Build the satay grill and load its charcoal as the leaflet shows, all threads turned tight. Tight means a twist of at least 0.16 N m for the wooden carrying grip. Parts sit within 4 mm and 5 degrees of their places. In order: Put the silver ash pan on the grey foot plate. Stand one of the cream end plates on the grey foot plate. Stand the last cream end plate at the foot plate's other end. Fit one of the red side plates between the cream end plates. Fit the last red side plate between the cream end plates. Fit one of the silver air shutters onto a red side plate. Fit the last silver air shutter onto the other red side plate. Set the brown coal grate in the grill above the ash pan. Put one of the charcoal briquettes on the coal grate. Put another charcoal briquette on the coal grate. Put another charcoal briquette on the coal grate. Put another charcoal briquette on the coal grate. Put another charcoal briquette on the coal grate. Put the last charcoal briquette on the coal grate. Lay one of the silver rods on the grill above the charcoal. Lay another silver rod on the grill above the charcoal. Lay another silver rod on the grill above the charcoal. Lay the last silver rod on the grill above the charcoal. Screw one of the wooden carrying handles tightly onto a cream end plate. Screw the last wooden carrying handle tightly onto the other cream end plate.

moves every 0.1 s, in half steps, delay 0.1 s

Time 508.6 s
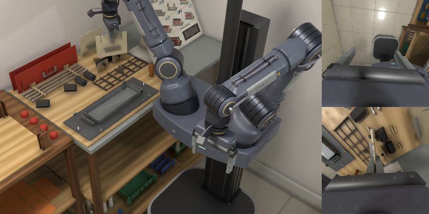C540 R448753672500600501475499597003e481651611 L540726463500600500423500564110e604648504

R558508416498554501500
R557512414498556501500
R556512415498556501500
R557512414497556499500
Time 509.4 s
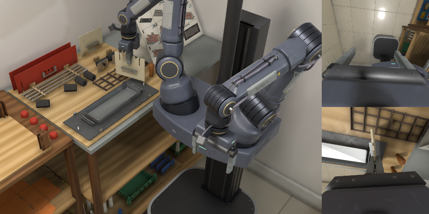C540 R471759636500600501549499587003e521645609 L541726463500600500423500564110e604648504

R529506456497530499500
R514502479
R506498495500504500500
hold
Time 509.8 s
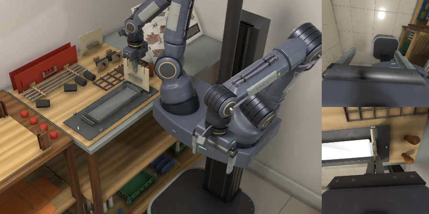C540 R476761628500600500564500577003e524645606 L541726463500600500423500564110e604648504

hold
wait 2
R500498500
hold
R500498500
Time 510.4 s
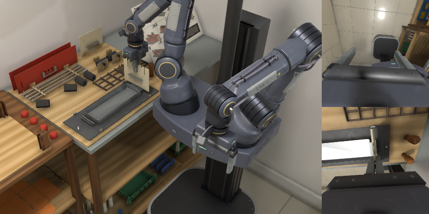C540 R476761629500600500564500577003e524645606 L541726463500600500423500564110e604648504

hold
hold
R501508502498500501500
R501520502496500502500
R502524504494500505500
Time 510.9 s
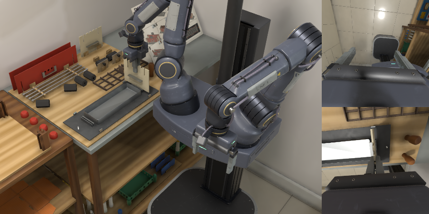C540 R476763629500600499564501577003e521645607 L541726463500600500423500564110e604648504

R503520505494500505500
R505516506492500506500
R505512506492500506500
R505506504
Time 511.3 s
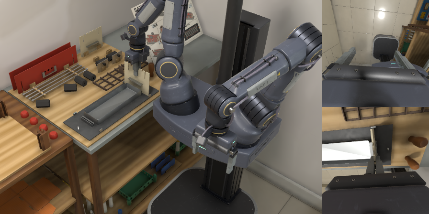C540 R477768630495600493564508576003e518645611 L541726463500600500423500564110e604648504

hold
hold
R500502500500500500521
hold
hold
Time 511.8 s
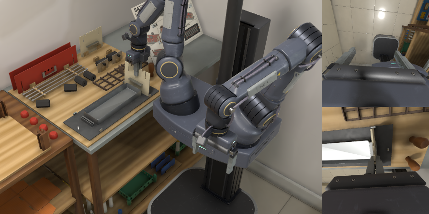C540 R477768630494600493564509576003e518645611 L541726463500600500423500564110e604648504

hold
hold
R503500501
hold
hold
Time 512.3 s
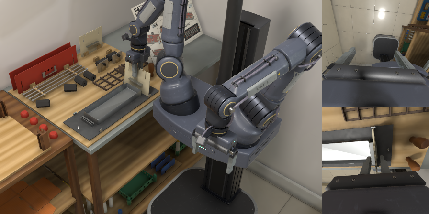C540 R477768630494600493564509576024e518645611 L541726463500600500423500564110e604648504

hold
R502474504500502500496
R500444509500504500500
R494416519500508500500
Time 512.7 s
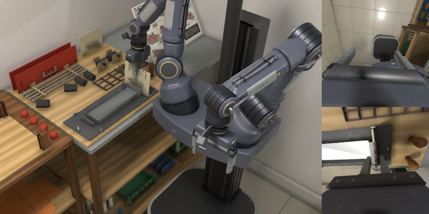C540 R477763631494600493565509576024e525645608 L541726463500600500423500564110e604648504

R482410527500514500500
R466418544502524499500
R454438559501532497500
R443464572499538498500
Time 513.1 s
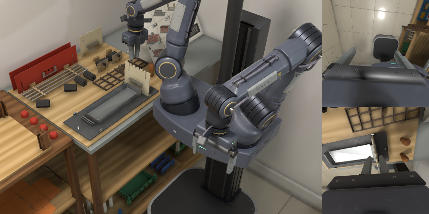C540 R471746639494600495576508564020e528645605 L541726463500600500423500564110e604648504

R439486578500542500500
R436504582502546499500
R435512585502546499500
R437516584502546499500
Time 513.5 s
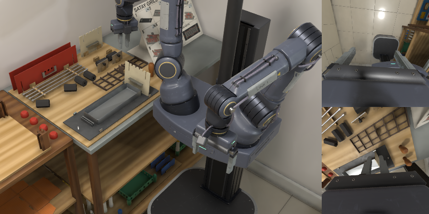C540 R458746656494600497593507537020e506645610 L541726463500600500423500564110e604648504

R437516584502546499500
R438516581502544499500
R440518580502544499500
R440518580500544500500
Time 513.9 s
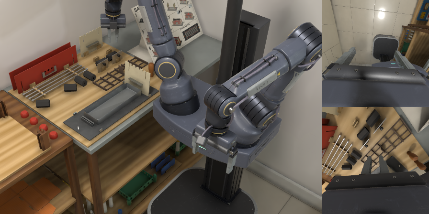C540 R445749673495600499600505506020e480652613 L541726463500600500423500564110e604648504

R439516583500546500500
R441516582500546500500
R439516583502546499500
R440516580501544497500
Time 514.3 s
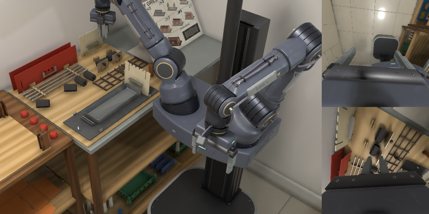C540 R431753690496600501596504473020e460667621 L541726463500600500423500564110e604648504

R440514580499544498500
R441514582500544500500
R444512576501542502500
R458510558501532502500
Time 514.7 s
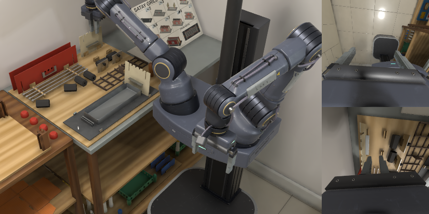C540 R419757707498600501583502444020e451686635 L540726463500600500423500564110e604648504

R471506540500522500500
R486500521500512500500
hold
hold
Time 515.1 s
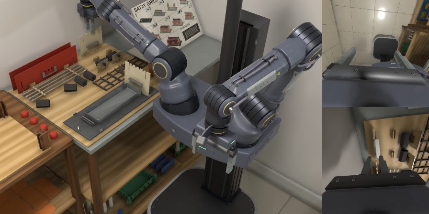C540 R415758712498600501576502435020e451695642 L541726463500600500423500564110e604648504

hold
hold
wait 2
R504496498
hold
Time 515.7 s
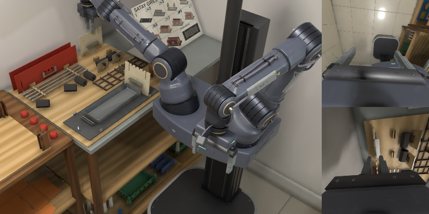C540 R415758712498600501576502436020e451694641 L541726463500600500423500564110e604648504

hold
hold
R502526499
R502554499
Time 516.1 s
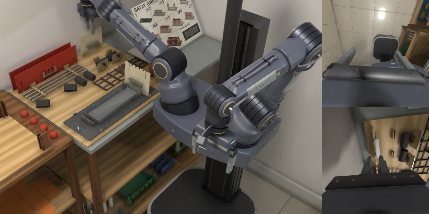C540 R415759712498600501576502436020e451694641 L541726463500600500423500564110e604648504

R502564499
R503548501499500498500
R502528499
hold
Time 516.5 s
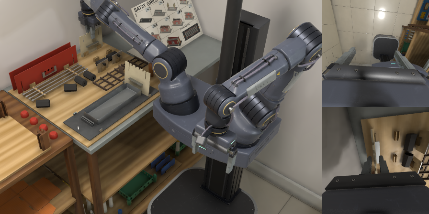C540 R415770712499600501577501436020e449699642 L540726463500600500423500564110e604648504

hold
R503496501501500502480
hold
hold
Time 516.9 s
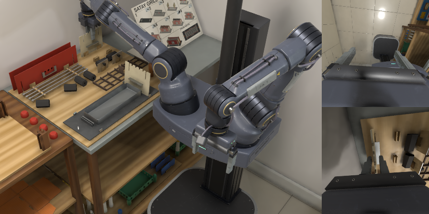C540 R415770712498600501577502436020e449698642 L541726463500600500423500564110e604648504

hold
hold
hold
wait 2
R502474499
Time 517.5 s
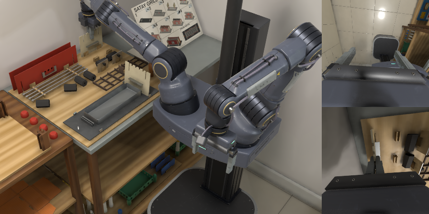C540 R415770712498600501577502436003e449698642 L541726463500600500423500564110e604648504

R502448499
R504430498
R504428491500498500500
R504438464500490500500
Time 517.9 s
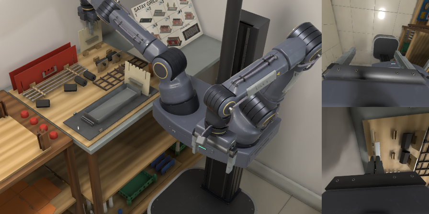C540 R415759711499600501577502436003e451694641 L541726463500600500423500564110e604648504

R505448435500478500500
R510460405500470500500
R514470392500466500500
R514476383500464500500
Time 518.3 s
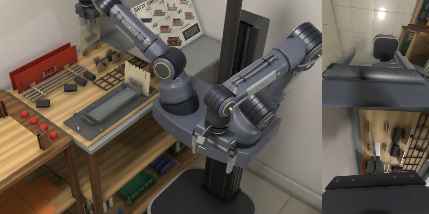C540 R416751694498600501588502452003e452676625 L541726463500600500423500564110e604648504

R513480381499462498500
R512482384499462498500
R511484382497462499500
R513486381498462501500
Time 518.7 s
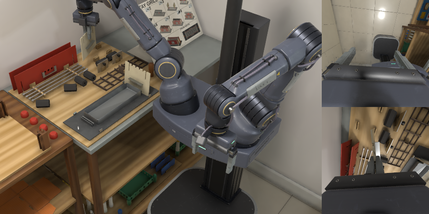C540 R418748669499600501598501478003e464660611 L540726463500600500423500564110e604648504

R514486383500464500500
R512488384499464498500
R513488381497462499500
R513490385497462499500
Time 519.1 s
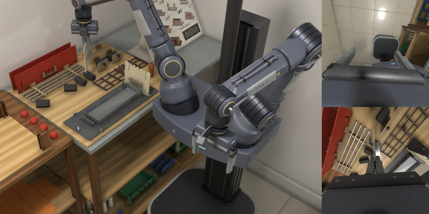C540 R421746645499600500600501505003e480650609 L540726463500600500423500564110e604648504

R513490385500464500500
R512492384500464500500
R513494381498462501500
R512498384497462499500
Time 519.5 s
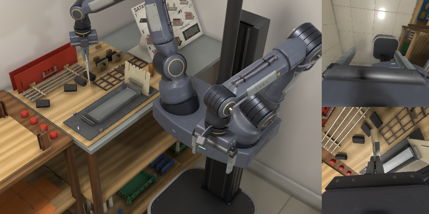C540 R423745620499600500595501532003e491648613 L541726463500600500423500564110e604648504

R514500383499462498500
R513504385500464500500
R514508383500462500500
R513516385499464498500
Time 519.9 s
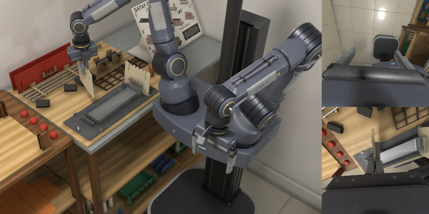C540 R425747595499600500582500557003e491648613 L541726463500600500423500564110e604648504

R512524391499466498500
R510536401500468500500
R509546417500472500500
R508548449498482501500
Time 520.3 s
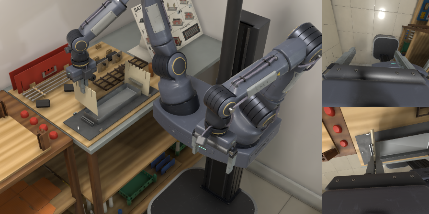C540 R427755575500600501567500574003e482649605 L541726463500600500423500564110e604648504

R505542475498492501500
R504524494
hold
R501496502500500500500
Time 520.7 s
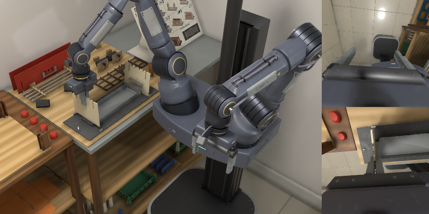C540 R428761571500600500564500576003e478650601 L541726463500600500423500564110e604648504

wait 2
R502506504
R502516504496500502500
R505522504496500505500
R505518506494500505500
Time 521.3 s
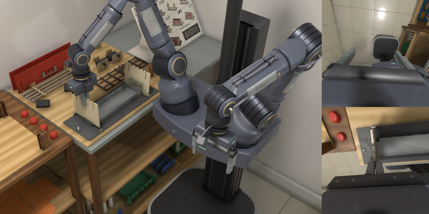C540 R427764571499600498564502577003e477651600 L541726463500600500423500564110e604648504

R505514506492500506500
R505510506492500506500
R505504504
hold
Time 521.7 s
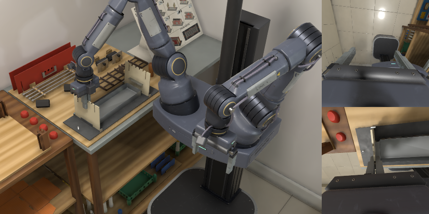C540 R428768573495600494564508576003e477651601 L541726463500600500423500564110e604648504

hold
hold
hold
R503500501500500500521
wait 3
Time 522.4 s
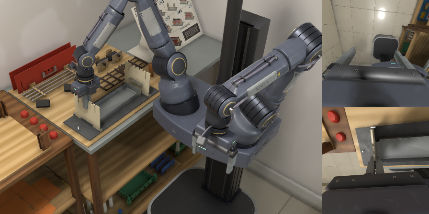C540 R428768572495600494564508576004e477651601 L541726463500600500423500564110e604648504

hold
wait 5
R501500502
hold
hold
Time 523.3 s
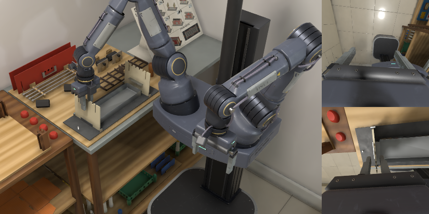C540 R429768573495600494564508576024e477651601 L541726463500600500423500564110e604648504

hold
R505476504
R504450507
R501424511498504501500
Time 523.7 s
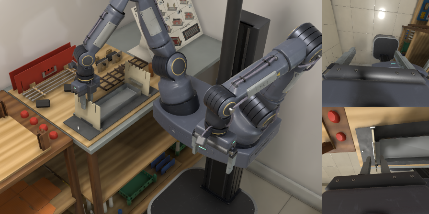C540 R429763573495600494564508576024e481649604 L541726463500600500423500564110e604648504

R495416516500508500496
R484422531500516500500
R473438548502526499500
R463466568501536497500
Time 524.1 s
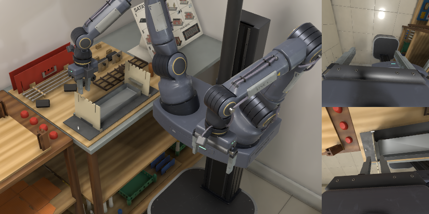C540 R425748579494600494572508569024e489648611 L541726463500600500423500564110e604648504

R454484582501544497500
R451500588502546499500
R450510586504546498500
R452516585504546498500
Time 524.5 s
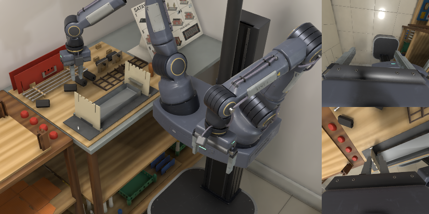C540 R415747596495600497591506542020e485649609 L541726463500600500423500564110e604648504

R452518585501548497500
R452518587501548497500
R451518588502548499500
R451518588502546499500
